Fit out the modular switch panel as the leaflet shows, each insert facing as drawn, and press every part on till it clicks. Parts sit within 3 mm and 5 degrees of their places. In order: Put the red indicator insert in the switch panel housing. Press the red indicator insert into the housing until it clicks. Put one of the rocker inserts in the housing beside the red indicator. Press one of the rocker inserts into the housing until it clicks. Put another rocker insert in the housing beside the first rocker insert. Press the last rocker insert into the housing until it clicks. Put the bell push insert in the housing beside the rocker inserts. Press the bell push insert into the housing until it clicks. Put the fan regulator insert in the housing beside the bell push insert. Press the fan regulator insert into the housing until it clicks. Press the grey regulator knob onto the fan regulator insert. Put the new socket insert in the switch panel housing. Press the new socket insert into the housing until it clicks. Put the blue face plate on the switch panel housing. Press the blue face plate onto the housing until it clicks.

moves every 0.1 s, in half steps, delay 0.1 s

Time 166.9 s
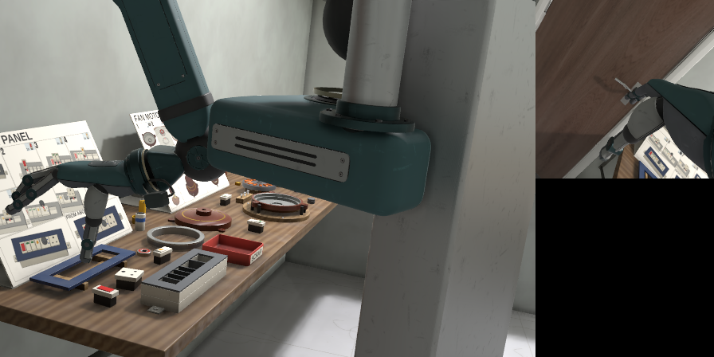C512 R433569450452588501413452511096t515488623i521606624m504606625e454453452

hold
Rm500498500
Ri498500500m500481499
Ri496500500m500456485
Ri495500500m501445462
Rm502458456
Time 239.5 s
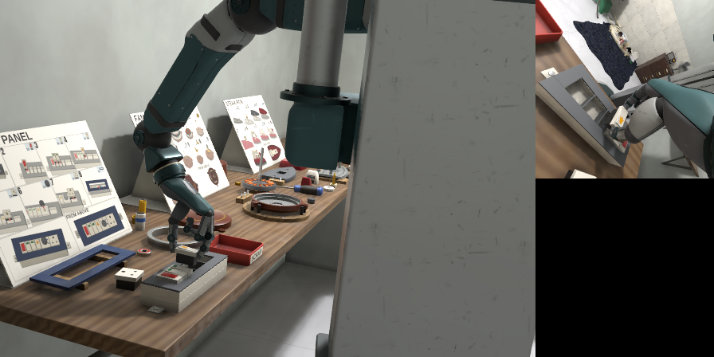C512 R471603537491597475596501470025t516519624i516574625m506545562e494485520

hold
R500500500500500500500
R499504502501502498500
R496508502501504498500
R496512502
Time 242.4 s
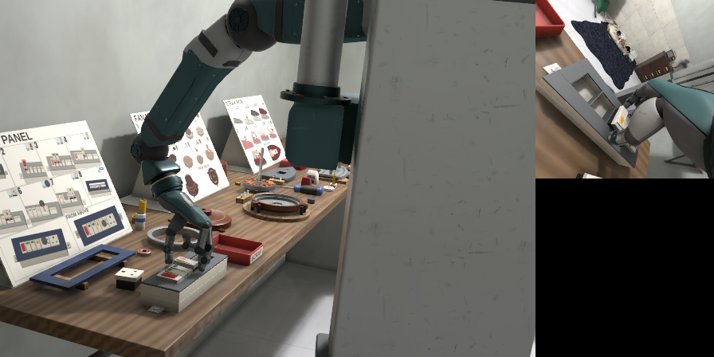C512 R470609538492597476595500469036t515512624i515582625m506543572e494492520

R532468490500504500500
R556488480500504500500
R547502482500504500500
R519506493
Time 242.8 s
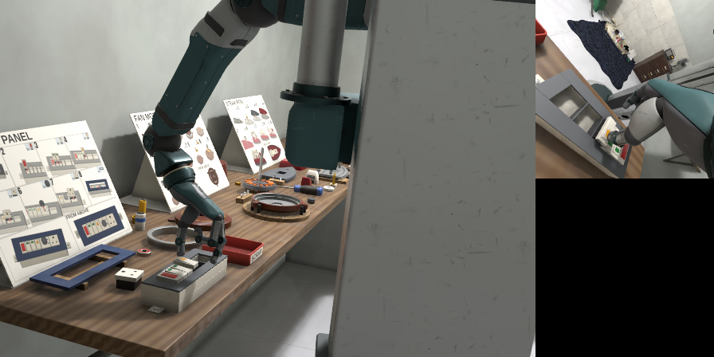C512 R477604535491597477594501467036t515512624i515582625m506544574e495482521

R501510498
R497512500
R500514500
R503514500t501501500
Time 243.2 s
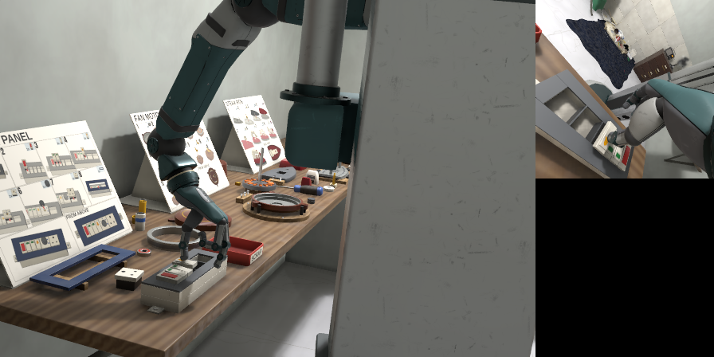C512 R478606535491597477594501466036t514511624i515582625m506544574e496482521

R503518500
R501520498t503502500
R500522497
R498524496498500496500t506503501
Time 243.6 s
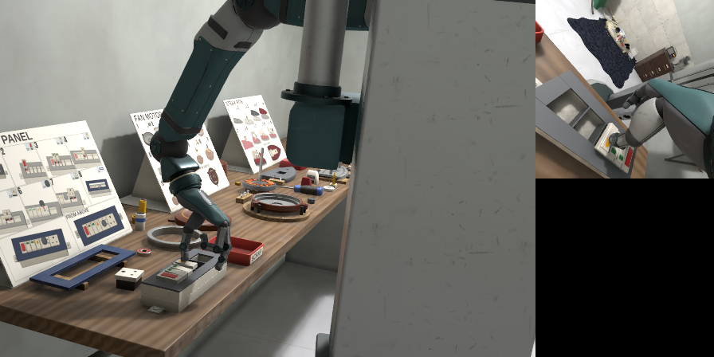C512 R479607536490597478594502466037t511510624i515582625m506544574e496483522

R497522495t507504501
Rt508503501
R498516493t510502501
Rt511503501
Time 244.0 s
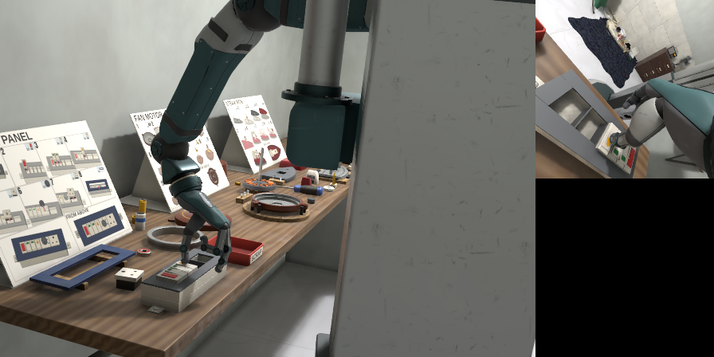C512 R479608536489597478594503466036t510512624i515582625m506544574e496484522

R497514495t512503501
R497500497498502493500t513503501
R497484500498502496500t513502501i500501500
R494468500497494503500t512502501
R490456497494482513500t500499500
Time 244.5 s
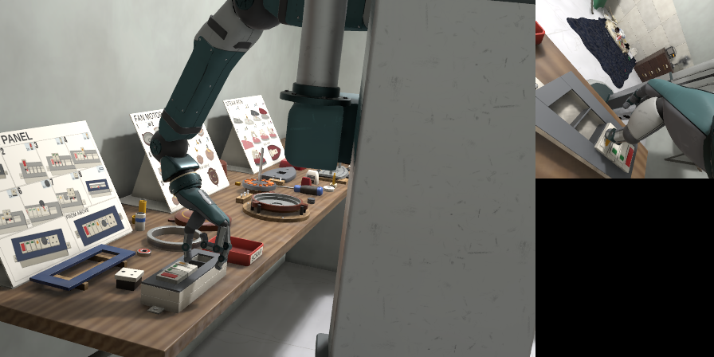C512 R478606536490597477594502466034t522514625i515582625m506544574e496483522

R482460490491466526500t494498500
R475470489489450538500t492498499
R471480491489440543500
R471486491492438543500
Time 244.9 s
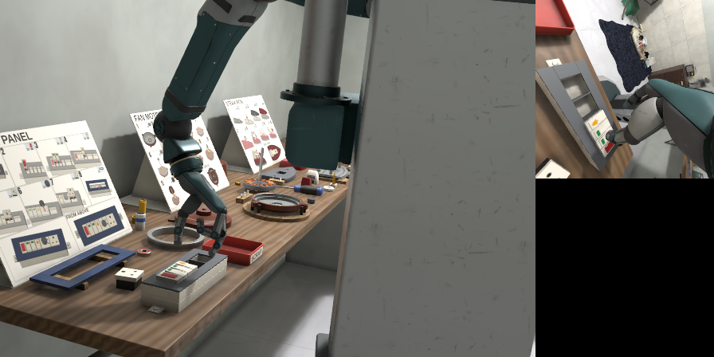C512 R474599534477591466597522493036t517512624i515582625m506544574e497471520

R468490491495436543500t499499500
R468492491498434540500
R467494490500432537500
R467496490503430537500
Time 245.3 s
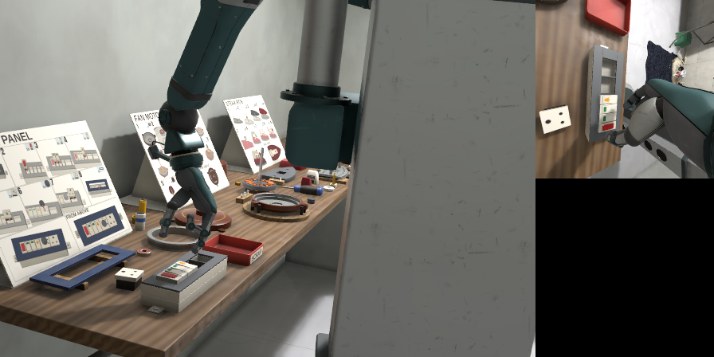C512 R467596532471582451580549534037t515511624i515582625m506544574e498463517

R467498490506430534500
R467498490508430531500
R467498490511428530500
R465498489514428527500
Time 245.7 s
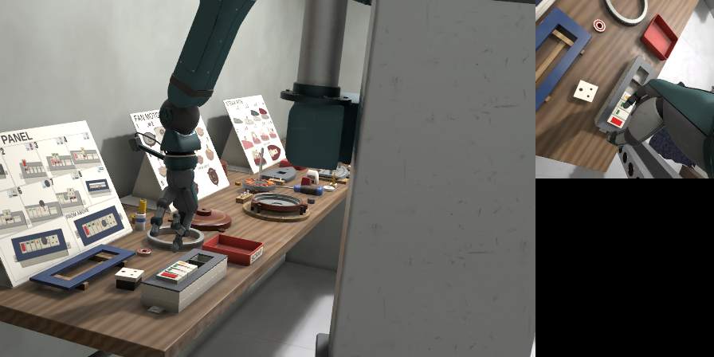C512 R460596529480579441540561569037t515511624i515582625m506544574e497460515

R466500487516428524500
R466500484518428523500
R466498484522428521500
R466498484524428521500
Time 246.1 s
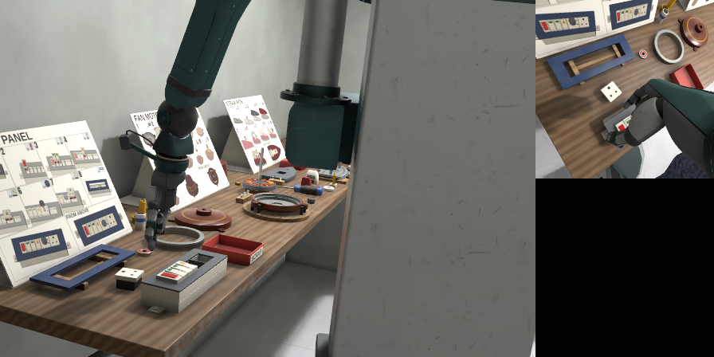C512 R453596527497583445488554583037t515511624i515582625m506544574e496458511

R466500484526430519500
R466500482528430516500
R467502480531432516500
R467502480534432516500
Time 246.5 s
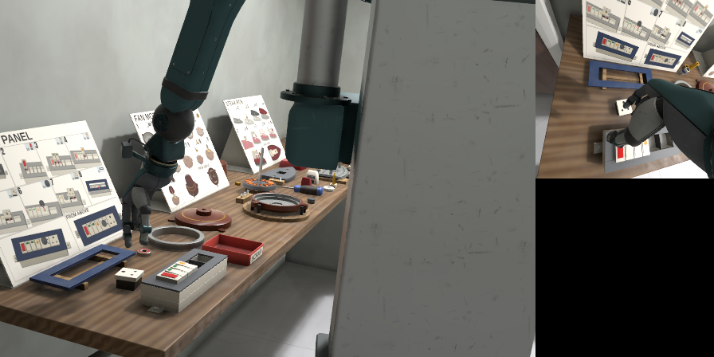C512 R446596524510593464441534573037t515511624i515582625m506544574e494458507

R468504479537432515500
R470506477538434514500
R471510478539438512500
R473514480538444511500
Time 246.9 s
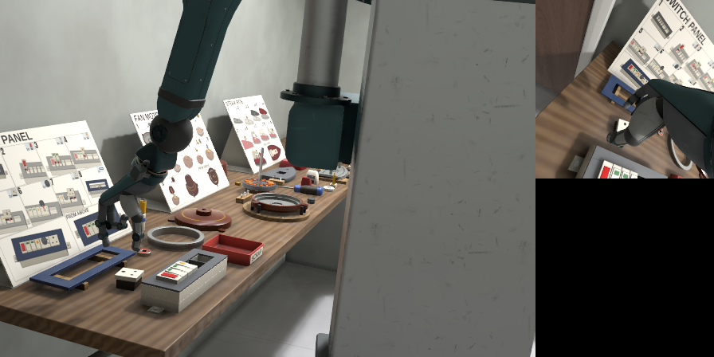C512 R440597522510599495410511542037t515511624i515582625m506544574e491459503

R479520485529458509500
R488524490520472507500
R494516495510486503500
hold
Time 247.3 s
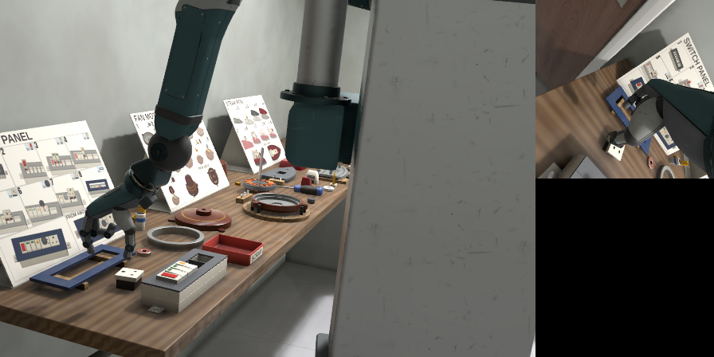C512 R436601520503599517401501517037t515511624i515582625m506544574e488464500

hold
hold
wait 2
B504500501
B512500501
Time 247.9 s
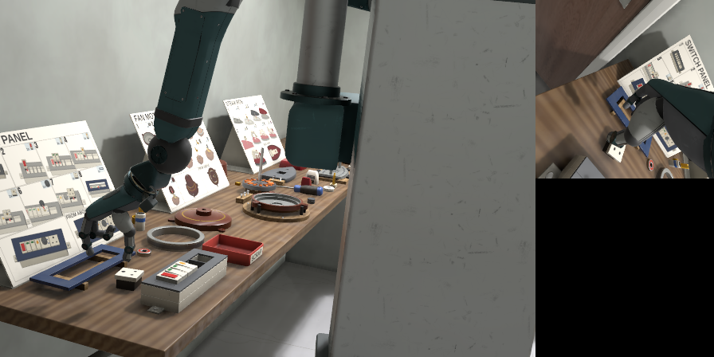C512 R436602520503599517401500516037t515511624i515582625m506544574e487465500

B521500502
B529500503
B537500504
B545500505
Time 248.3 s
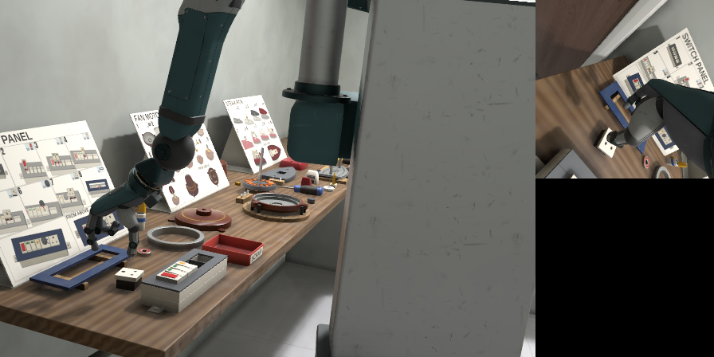C512 R436602529503599517401500516037t515511624i515582625m506544574e488465507

B551500506
B558500507
B563501508
B567501508
